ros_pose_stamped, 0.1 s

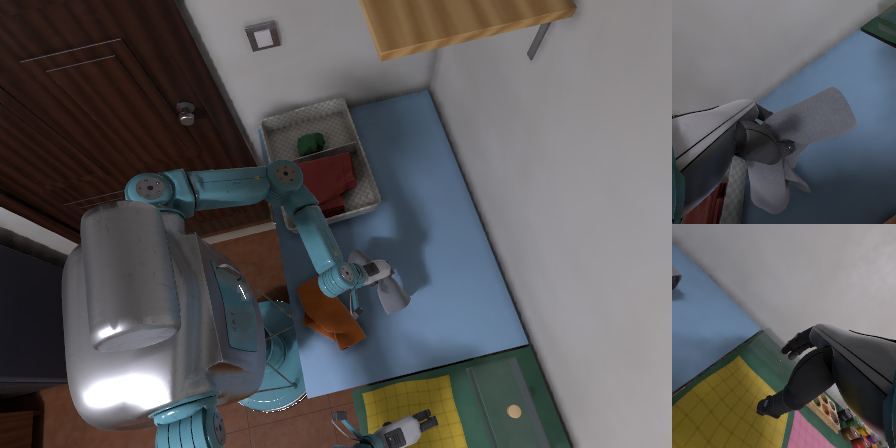R 426 -363 988, 28 0 -96, 96 0 28, 80, tips 15 -1 124, 21 94 126, 4 94 125. L 482 -7 923, 2 0 -100, -97 -23 -2, 1, tips 19 -48 122, 21 -74 125, 0 -55 129. Base. Camera 363 -256 2044, 5 37 -93, 95 -32 -7
right_pose: {position: {x: 0.4265, y: -0.3628, z: 0.9885}, orientation: {x: 0.700, y: 0.701, z: 0.101, w: 0.098}}
right_gripper: {position: 0.0805}
right_thumb: {thumb_x: 0.0152, thumb_y: -0.0013, thumb_z: 0.1241}
right_index: {index_x: 0.0211, index_y: 0.0944, index_z: 0.1255}
right_middle: {middle_x: 0.0043, middle_y: 0.0940, middle_z: 0.1249}
left_pose: {position: {x: 0.4818, y: -0.0069, z: 0.9228}, orientation: {x: -0.785, y: 0.619, z: -0.006, w: 0.006}}
left_gripper: {position: 0.0015}
left_thumb: {thumb_x: 0.0187, thumb_y: -0.0482, thumb_z: 0.1219}
left_index: {index_x: 0.0205, index_y: -0.0741, index_z: 0.1247}
left_middle: {middle_x: -0.0002, middle_y: -0.0553, middle_z: 0.1289}
base: {forward: 0.0000, left: 0.0000, turn_left: 0.000}

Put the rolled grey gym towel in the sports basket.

right_pose: {position: {x: 0.4266, y: -0.3630, z: 0.9883}, orientation: {x: 0.700, y: 0.700, z: 0.101, w: 0.098}}
right_thumb: {thumb_x: 0.0153, thumb_y: -0.0010, thumb_z: 0.1241}
right_middle: {middle_x: 0.0043, middle_y: 0.0941, middle_z: 0.1248}
left_pose: {position: {x: 0.4787, y: 0.0041, z: 0.9378}, orientation: {x: -0.793, y: 0.609, z: -0.002, w: 0.003}}
left_gripper: {position: 0.0003}
left_thumb: {thumb_x: 0.0185, thumb_y: -0.0657, thumb_z: 0.1127}
left_index: {index_x: 0.0205, index_y: -0.0702, index_z: 0.1246}
left_middle: {middle_x: 0.0053, middle_y: -0.0376, middle_z: 0.1203}
base: {forward: 0.0001, left: 0.0000, turn_left: 0.000}
